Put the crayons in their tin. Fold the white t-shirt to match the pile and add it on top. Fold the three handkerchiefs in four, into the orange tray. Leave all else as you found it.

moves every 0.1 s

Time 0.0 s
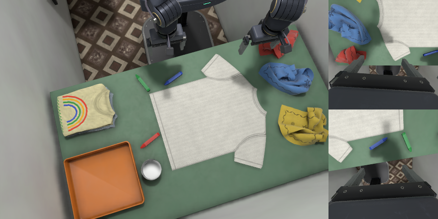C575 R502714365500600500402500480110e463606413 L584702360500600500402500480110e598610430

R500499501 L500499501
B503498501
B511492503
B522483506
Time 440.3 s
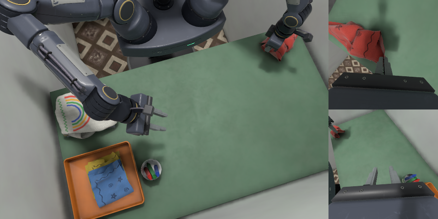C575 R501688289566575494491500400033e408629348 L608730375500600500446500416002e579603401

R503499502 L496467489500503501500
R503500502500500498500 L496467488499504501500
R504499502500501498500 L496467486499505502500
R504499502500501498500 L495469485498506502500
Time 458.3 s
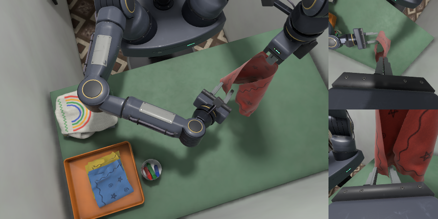C575 R554700322557537573579500438033e448676309 L568643320500600500574500567002e566601397

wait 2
R500499501500499500493
hold
R500499502500500500500
hold
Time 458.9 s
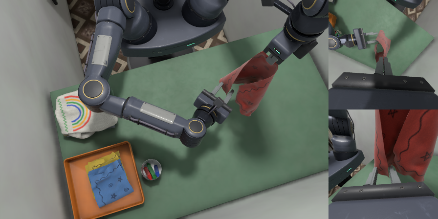C575 R554700322557537573579500439033e449676309 L568643320500600500574500567002e566601397

hold
R500500500500500500493
hold
R500500501500500500493
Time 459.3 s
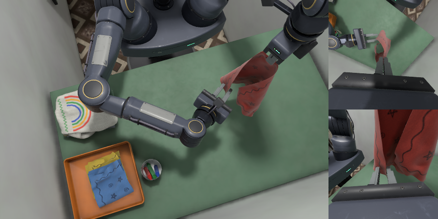C575 R554700322557537573579500439019e449676309 L568643320500600500574500567002e566601397

R499499502
R499499502500500500496
R500499501
R500499501500500500497
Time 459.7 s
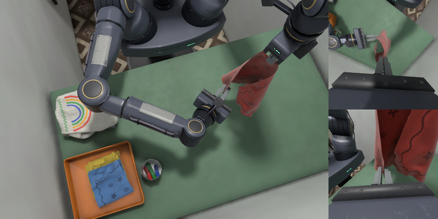C575 R554700322557537573579500439006e448676309 L568643320500600500574500567002e566601397

hold
hold
hold
R500500501500500500497
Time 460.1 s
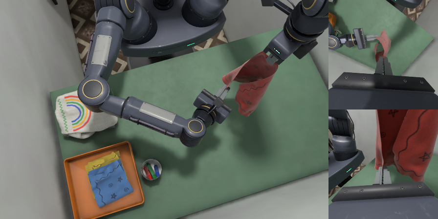C575 R554700322557537573579500439002e448676309 L568643320500600500574500567002e566601397

hold
hold
R498498500498501501504 L500500502500499500500
R496498499497501502500 L501501502501497501500
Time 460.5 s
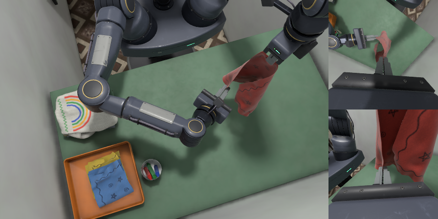C575 R554700322557538573579500438002e448676309 L569643320500600500574500567002e566601397

R493497498496502504500 L502503503502495503500
R490496497495504506500 L503506503502493504500
R487494496493506508500 L504508504503491504500
R483493494491506509500 L504508505504489506500
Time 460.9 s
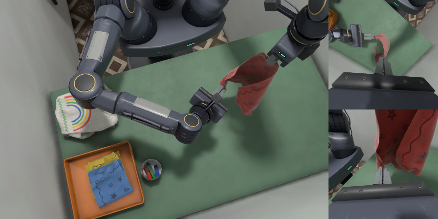C575 R550698320557549566575502434002e443668310 L570646321495600504566501575002e567602396

R482492493490507510500 L505509505504487507500
R482492494490507511500 L506510505504487506500
R481492494490507511500e488471512 L506511506504487506500
R481492494490507511500e490472513 L505511505504487507500
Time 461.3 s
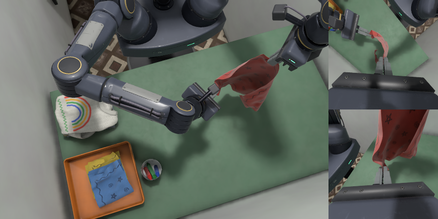C575 R543695317555565553568502427002e437653315 L572650323485599508553501585002e569602396

R482491494490507511500e493469515 L505510505504487507500
R484491495491507511500e497469516 L505510505504487507500
R486491496491506512500 L505509505503488506500
R487490496491506513500 L505509505502488506500
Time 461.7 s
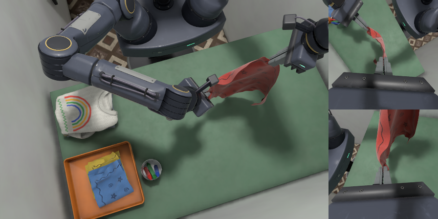C575 R535691314546582535559501419002e435640323 L574655325472595509532500595002e572603396

R489489497492506513500 L504509504501489506500
R491488498493505514500 L503510504501489506500
R492488499493505514500 L503509504500490506500
R492488500493505514500 L503509503500490506500
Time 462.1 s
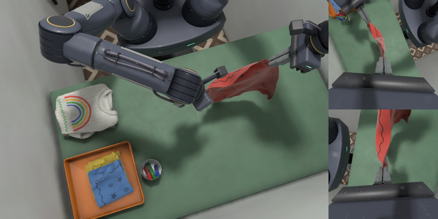C575 R531686313530593521551503414002e440629329 L576660326462592505516501599002e574603398

R492488501493505514500 L502509503500490505500
R492488499493505514500 L502508504500490505500
R492488499493506514500 L503508504500490506500
R493487500493506514500 L503509503500489506500
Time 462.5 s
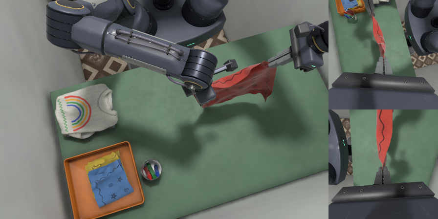C575 R527681312511599509543504410002e447622333 L577664327453588499500502600002e576603401

R493487500493505514500 L502509503500490505500
R492488500493505514500 L502508504500490505500
R492489499493505514500 L502508504500490505500
R493489500494505513500 L502508503500491505500
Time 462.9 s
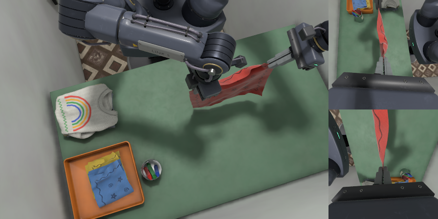C575 R524676311490600498535502406002e455618336 L579668328447584491484501599002e578602404

R494491500495504511500 L502507503500493504500
R495493500496503508500 L501505502500494503500
R496495500497502506500 L500503502500495502500
R497496500498501504500 L499501502500497502500
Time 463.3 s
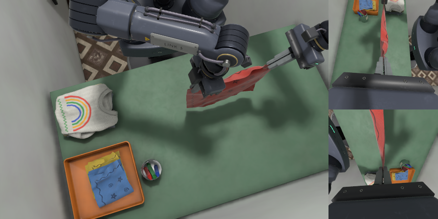C575 R522673311478597493530500405002e460617338 L579670329444582486476500597002e579602406

L499500501
hold
R499500501
hold
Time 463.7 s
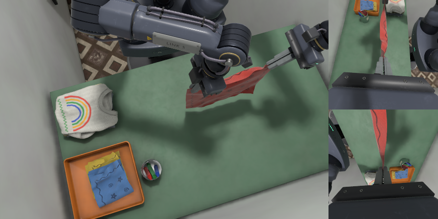C575 R522673311475597492530500405002e461617338 L579671329443581485474500597002e579602406

hold
hold
hold
L498499501
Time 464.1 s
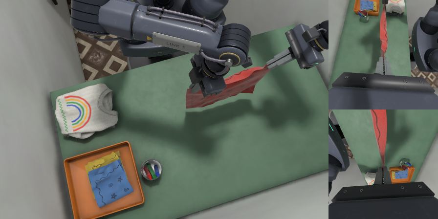C575 R522673311475597492530500405002e461617338 L579671329443581485474500597002e579602406

hold
hold
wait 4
R499502501 L500503500
R498506500 L501507500
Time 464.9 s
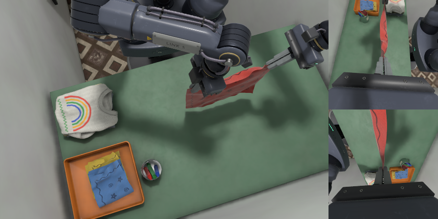C575 R522673311475597492530500405002e461617338 L579671329443581485474500597002e579602405

R497512497 L501513499500501500500
R498516496e499507492 L502517497e498502486
R499517492 L503519493500501500500
R501516488 L504518489500502499500
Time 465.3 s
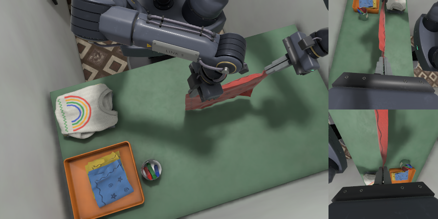C575 R521679309475597492530500405002e461620335 L580677327443581486475499597002e579604400

R503514484 L505515485
R505511480 L506512481499501500500
R505511479 L506511480499502500500
R505512480 L506512480500502500500
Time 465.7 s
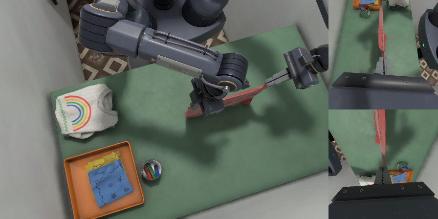C575 R524686300475597493530501405002e464624331 L583685319443581488479500598002e580608389

R505514481 L505513480500502499500
R505516480 L505515480
R505516481 L505516481500501499500
R505516482 L505516482500502499500
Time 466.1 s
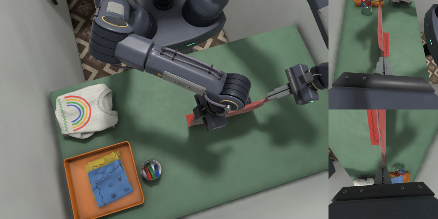C575 R526693291475597493530501405002e469630327 L586692309443582490481499598002e582614378

R505516482 L505516482500502499500e501518475
R505516482 L505517482500502499500
R504517482 L505517483499502499500
R504517483 L505517483499502499500
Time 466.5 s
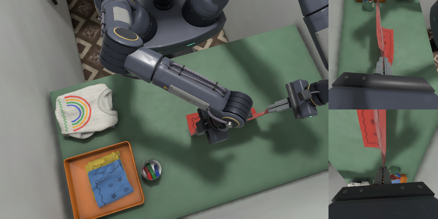C575 R529699284475597493530501405002e474636323 L588699302444582492484499599002e583622368

R505517483 L505517483500503498500
R505517482e513521492 L504517483500503498500
R504516483e512521492 L504516483500503499500
R503514486 L504513486500502499500
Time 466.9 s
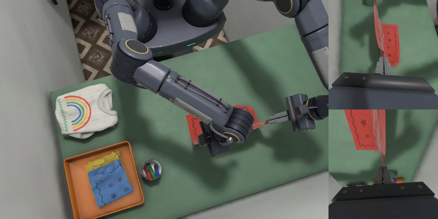C575 R532708274475597493530501405002e479644320 L591707293445583495490499599002e585632360

R502510491 L503509490500501499500
R501505495 L501506495500501499500
R500502498 L500502498
hold
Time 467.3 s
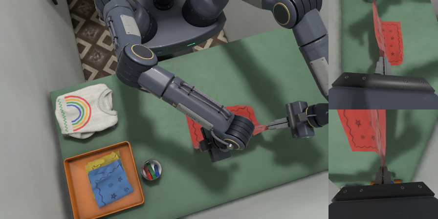C575 R533711271475597493530500405002e482647319 L592711290446584496491499600002e586637357

L499499501
hold
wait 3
R499499499 L499499499499500500500
R499499496499500500500 L499499497498499499500
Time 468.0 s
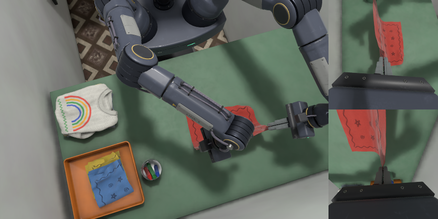C575 R533711271475597492530500405002e482647319 L592711289446584495491500600002e586637357

R498499493497500499500 L498499494498499499500
R497499490496499499500 L497499491497498499500
R497499487495499499500 L497500488496497499500
R497500486495499498500 L497499487495497498500
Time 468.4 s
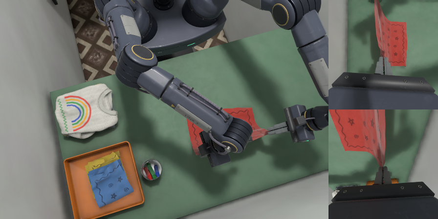C575 R532711265477596486531494405002e482647319 L592711284448584489487505599002e585637357

R497499486495499498500 L497499486495498498500
R497499486495499499500 L497498487496498498500
R497499485495498499500 L497499487496497499500
R497500486495498499500 L497499487495497499500
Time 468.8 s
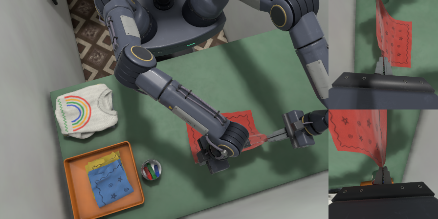C575 R531712259479596479533486407002e481648319 L590711278450585482484512598002e584638356

R497499486495499498500 L497500487495497498500
R498499486495499498500 L497500487496497498500
R497499487495499499500 L498500487496497499500
R497499489496499499500 L498499489496498499500
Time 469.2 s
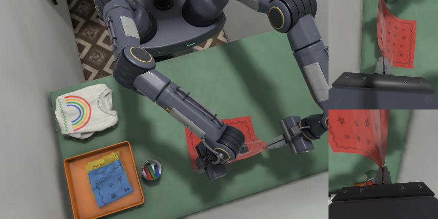C575 R530712252482594472534479408002e480648318 L590711272453584474480518596002e584639355

R498499492497499499500 L499498493497499499500
R498499496498499499500 L498498496498499499500
R499500499 L499499499e496503497
hold
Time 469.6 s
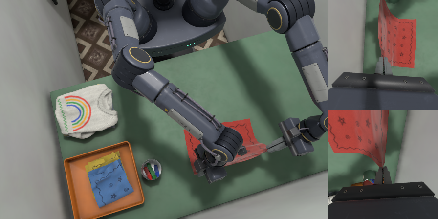C575 R530712250483594470535477409002e479648318 L589711270454584472479521596002e583639354

hold
hold
hold
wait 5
R499501502499501500500 L499501500499501499500
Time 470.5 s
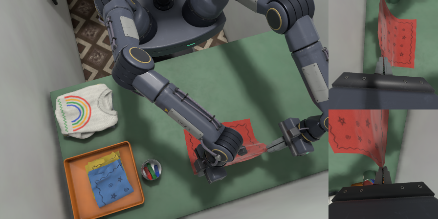C575 R530712250483594470535477409002e479649318 L589711270454584472480521596002e582639354

R499504504498501499500 L499504499497502497500
R498508506496502498500 L499507498495503495500
R497511509494502496500 L499509498494504494500
R498512513494502496500e483493499 L498510501493505493500
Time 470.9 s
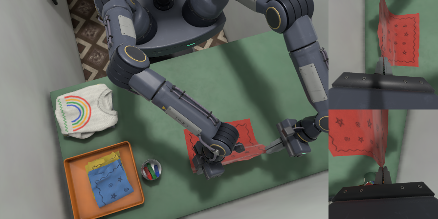C575 R530715253485592465532471410002e475646318 L589714269458585469486528595002e581638354

R498512516494502496500 L498510505492506493500
R497510518493502496500 L497509510491505494500
R496509520493501496500 L497509515491505494500
R496508521493501497500 L497507519492505494500
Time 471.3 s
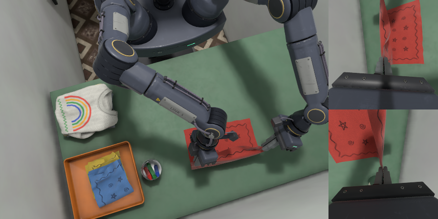C575 R528720260490589456527460413002e469640320 L588719273463584461497541591002e581631359

R496508520493501497500 L496507519492505494500
R497509521493500497500 L497509519492506494500
R496510520493500497500 L497510519492506495500
R497511518493501497500 L497512518492506495500
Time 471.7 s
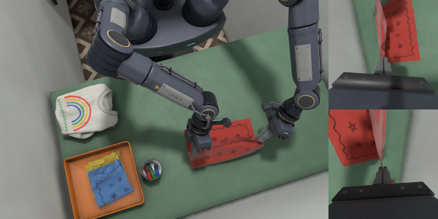C575 R527725269494584446524449417002e467635322 L587723281467582454508551585002e584626366

R497512517494501498500 L497513518492506495500
R497512516494500498500 L496514517492506496500e525503515
R497513516493500497500 L496515517492506497500e537509519
R497513516494500497500 L497515517493505497500e546516522
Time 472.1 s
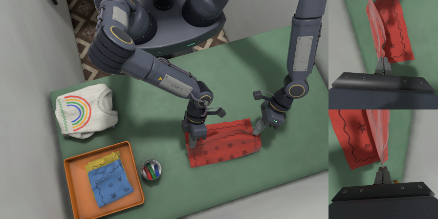C575 R526730276496578438522440423002e469634324 L585730288468578447520560577002e596627373

R497514515494500498500 L498515516493505497500e547522523
R497515513495501499500 L498516514493505497500e542526521
R498516513495501499500 L497516513493505497500e537528518
R498514511496500499500 L497514512493504497500e530527516
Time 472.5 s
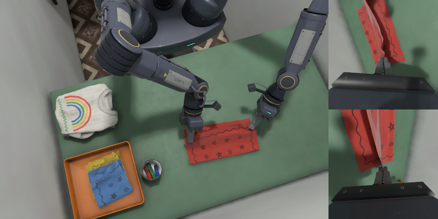C575 R525736281498574433520434427002e473637323 L585736294468575442527566570002e614637382

R497513511496500499500 L497513511494504498500e525526514
R497509508497500499500 L497510508496503499500
R499505505 L498506505497501499500
R499502502
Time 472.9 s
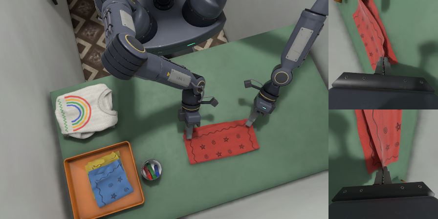C575 R524741285499571429519431430002e475640321 L584741298467571438532570563002e622645387

R499500501499500500500
hold
hold
R499500501 L499500501
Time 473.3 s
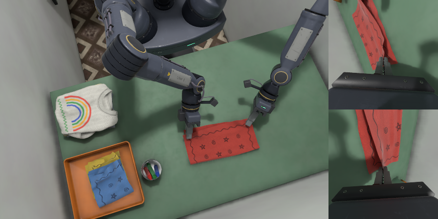C575 R524742285499570429519430431002e476640321 L584742298467571438533570563002e622645387

R499501502 L499501501
R499503503 L500503501
R499504504 L500504501
R499505504 L500505501
